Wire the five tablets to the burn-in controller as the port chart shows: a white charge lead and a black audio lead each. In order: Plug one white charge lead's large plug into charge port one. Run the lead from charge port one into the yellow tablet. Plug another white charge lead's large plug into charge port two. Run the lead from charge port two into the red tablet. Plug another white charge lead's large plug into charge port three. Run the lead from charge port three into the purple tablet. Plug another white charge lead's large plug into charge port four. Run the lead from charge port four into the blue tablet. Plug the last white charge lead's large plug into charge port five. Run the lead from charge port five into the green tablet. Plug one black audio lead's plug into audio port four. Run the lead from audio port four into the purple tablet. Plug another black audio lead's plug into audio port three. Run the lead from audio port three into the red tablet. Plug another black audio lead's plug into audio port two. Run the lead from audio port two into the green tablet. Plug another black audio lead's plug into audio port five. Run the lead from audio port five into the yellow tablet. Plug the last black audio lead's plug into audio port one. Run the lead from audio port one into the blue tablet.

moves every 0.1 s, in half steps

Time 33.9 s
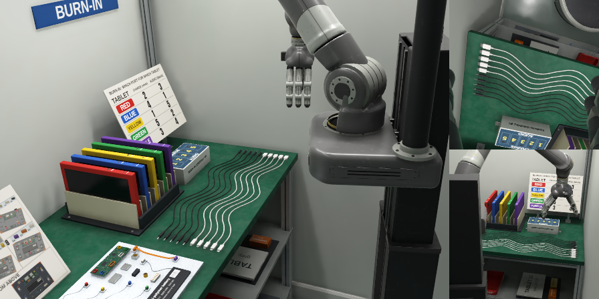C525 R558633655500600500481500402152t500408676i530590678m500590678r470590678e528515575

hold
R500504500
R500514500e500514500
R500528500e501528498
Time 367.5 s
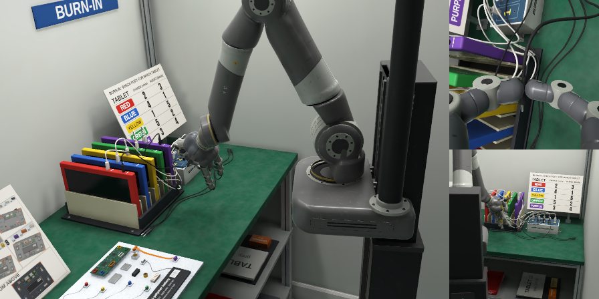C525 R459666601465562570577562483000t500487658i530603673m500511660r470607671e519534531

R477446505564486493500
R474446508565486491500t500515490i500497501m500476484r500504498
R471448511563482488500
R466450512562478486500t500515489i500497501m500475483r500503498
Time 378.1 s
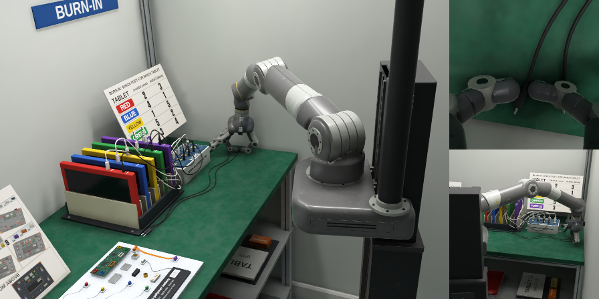C525 R502712709490599505401489511008t500483658i530625657m500514660r470625657e529604617

hold
hold
hold
R499500502499510497500
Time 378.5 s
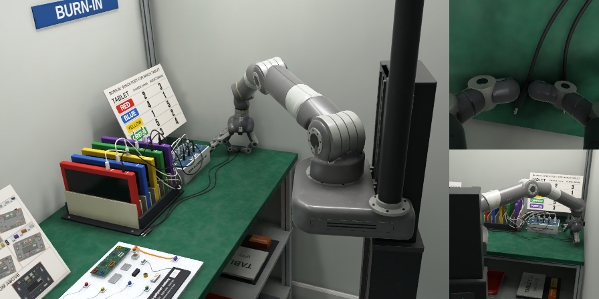C525 R502712709490599505401490511008t500483658i530625657m500514660r470625657e529604617

R501500504497518497500t500501500
R499502504497522497500
R502502507498522495500t500501500
R500500506498522495500t500499500
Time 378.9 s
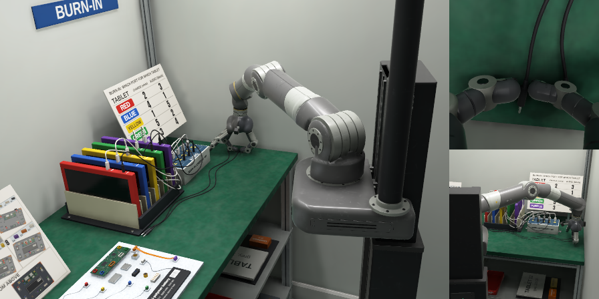C525 R502712710494600504404493527007t500484658i530625657m500514660r470625657e528609617

R501502504498520495500
R499500504499512497500t500499500
hold
R500500500
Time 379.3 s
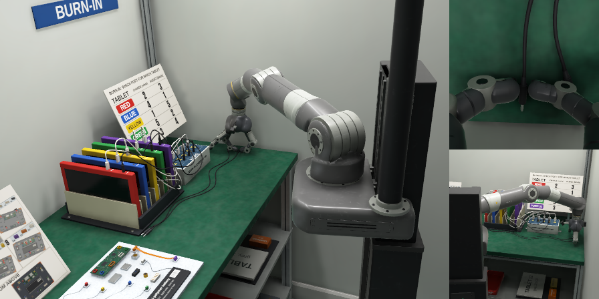C525 R502712710496600503407495536008t500483658i530625657m500514660r470625657e527613617

hold
Rt500504500m500496500
Rt500505500m500495500
R502500501m500495500
Rt500499500m500499499
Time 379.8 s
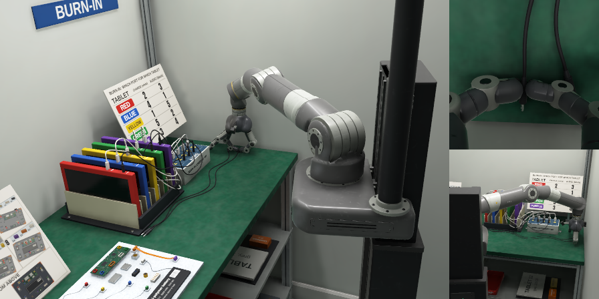C525 R502712711496600503407495536002t500486658i530625657m500512661r470625657e527612617

Rt500501498i500498502m500495496r500498501
R501502498501500503500i500496504r500497503
R501498498502500507500t500503499i500495504m500495498r500497503
R503486499504500508500t500503499i500495505r500495504
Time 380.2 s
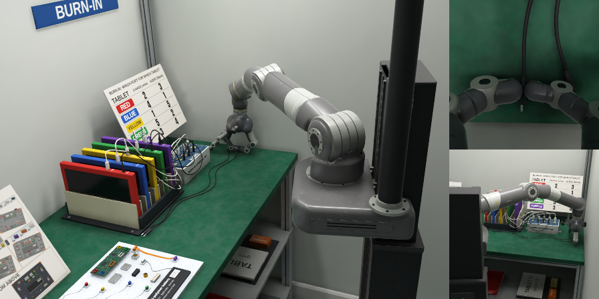C525 R502712710493600504407492536001t500486657i530621660m500510659r470623659e528610617

R502476501i500496504r500497502
R500468500501500503500t500504498i500496503m500494497r500498501
R500468500i500499501r500502498
R500480500
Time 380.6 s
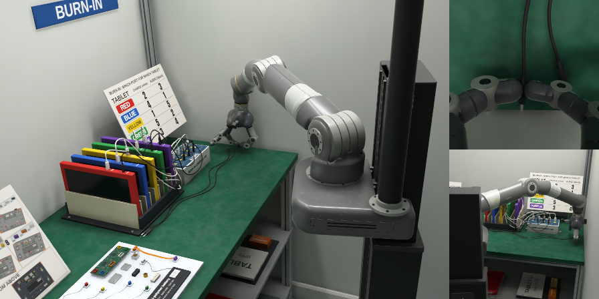C525 R502706710491599505407490536001t500486658i530615665m500510660r470614666e528603616

Rt500505497m500492496r500504497
R500500500
Rt500506497i500499500m500491495r500503497
hold
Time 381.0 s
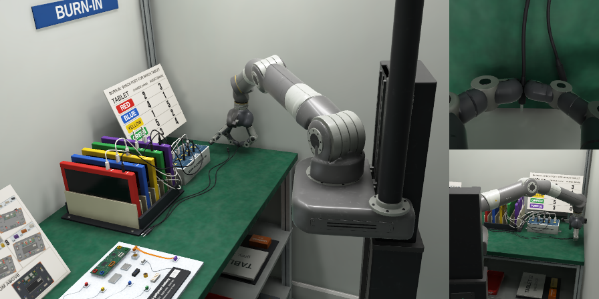C525 R502706710491599505407490536001t500486658i530618663m500510660r470617664e528603616

Rt500507496i500499501m500489494
R503488492t500508496i500495504m500488494r500502498
R508466482e491450484
R516444467502502501500t500509495i500498502m500487492r500504497
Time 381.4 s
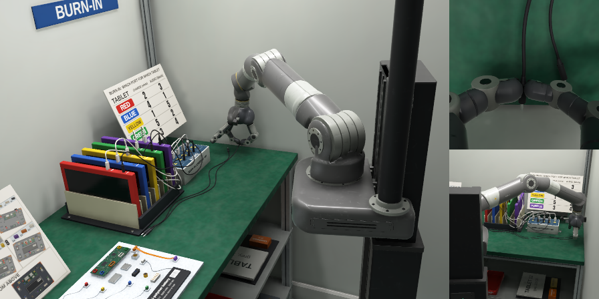C525 R504701708491599506407490536001t500486658i530613667m500510660r470611668e527598615

R524434449501504503500t500510494i500499500m500485491r500504497
R535432436499506502500
R545428427500506500500e505388443
R550422418500508500500t500511493i500495503m500483490r500502498e509388431
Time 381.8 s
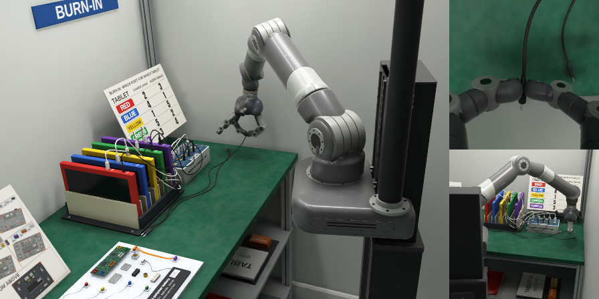C525 R512685693490599508409488540001t500486658i530612667m500510660r470612668e528572604

R554416413497510501500i500493504m500482489e524392426
R562412414497510501500e533400423
R566412415497512501500t500512492i500495503m500481488r500503498e537408418
R565410417497514501500e538418416
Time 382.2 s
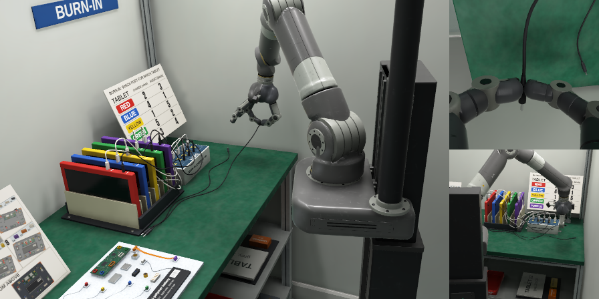C525 R525666674489599510413485548001t500486658i530605671m500510660r470609670e535548586

R568408420497514501500t500513492i500497502m500480487r500504497
R573408426496516501500
R573408430496518501500t500514491i500497502m500479486r500500499
R574406433494520500500m500478485r500501499
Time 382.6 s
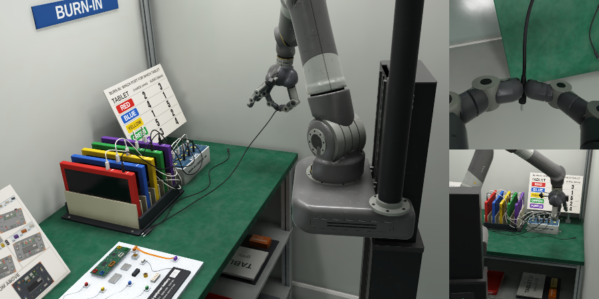C525 R539648659488599511419484557000t500487658i530603672m500510661r470609670e546533565

R577404436492524499500t500515490i500497501m500477484
R578404440492526497500
R581404444491528495500i500497501m500476483r500503498
R581406446489530494500
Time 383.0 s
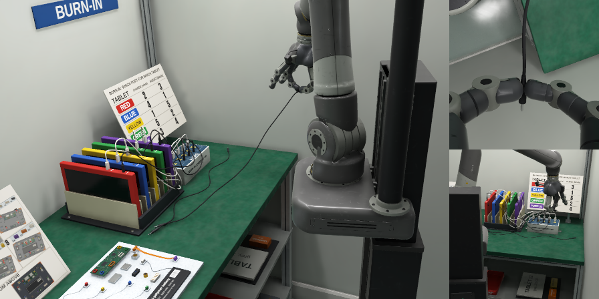C525 R559625644491599509434488574000t500487658i530599674m500510661r470606671e557526546

R571420455489528494500t500516489i500498502m500475482r500503498
R561436464490526492500
R545456473490520492500t500517488i500497502m500474481r500502499
R531472479492514493500
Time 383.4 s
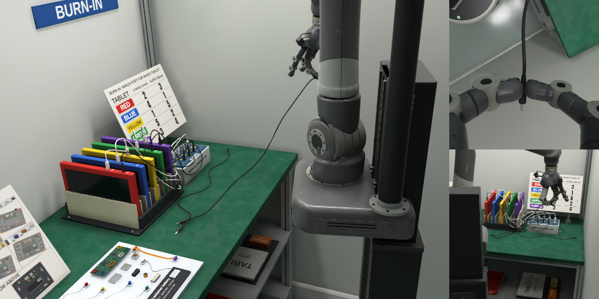C525 R570613636496600505446494584000t500487658i530598676m500510661r470607671e563524536

R517486489496508494500
R507494498
hold
hold
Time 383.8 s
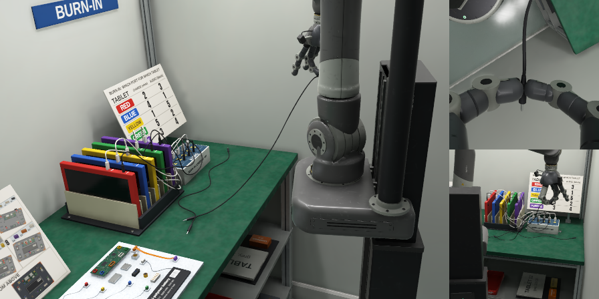C525 R572611635498600503449496586000t500487658i530596676m500510661r470608670e563524536

R500500500
hold
hold
hold
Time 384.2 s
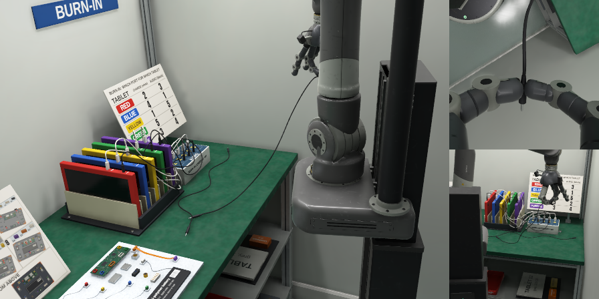C525 R572611635498600503449496586000t500487658i530596676m500510661r470608670e563524536

hold
hold
hold
hold
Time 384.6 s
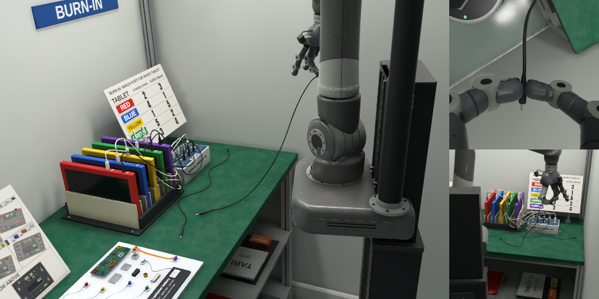C525 R572611635498600503449496586000t500487658i530596676m500510661r470608670e563524536

hold
hold
hold
hold
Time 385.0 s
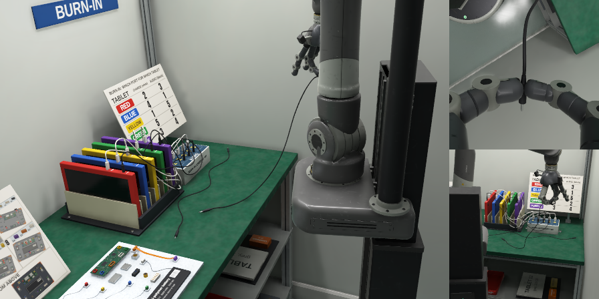C525 R572611635498600503449496586000t500487658i530596676m500510661r470608670e563524536

hold
hold
hold
hold
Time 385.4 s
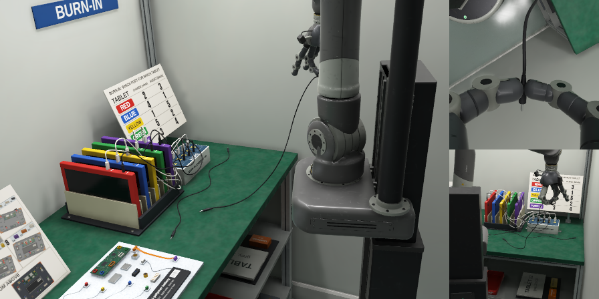C525 R572611635498600503449496586000t500487658i530596676m500510661r470608670e563524536

hold
hold
hold
hold
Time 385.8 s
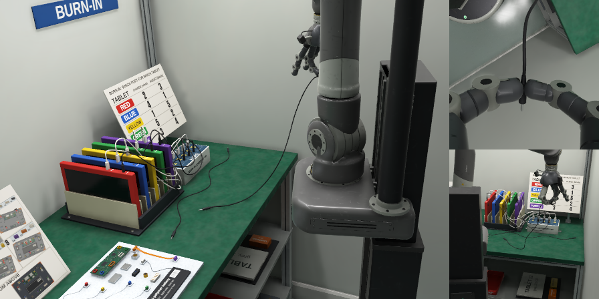C525 R572611635498600503449496586000t500487658i530596676m500510661r470608670e563524536

hold
hold
hold
hold
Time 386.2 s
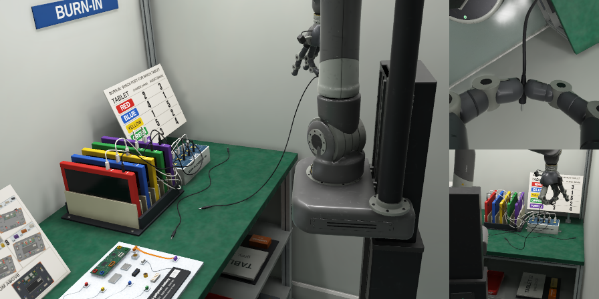C525 R572611635498600503449496586000t500487658i530596676m500510661r470608670e563524536

hold
R478502509504508501500
R452506517508514503500
R428516525511522504500
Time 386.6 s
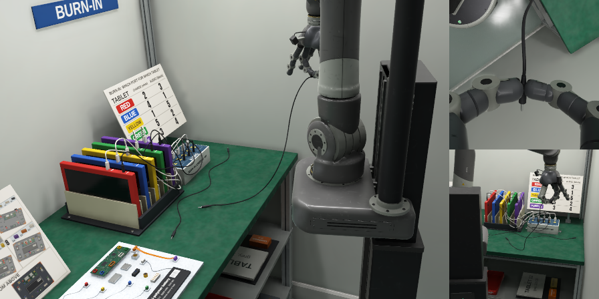C525 R565612637497600507456493589000t500487658i530596676m500510661r470608670e563524536

R413526531517530506500
R404536532525534509500
R400542531530538512500
R402546531530538517500
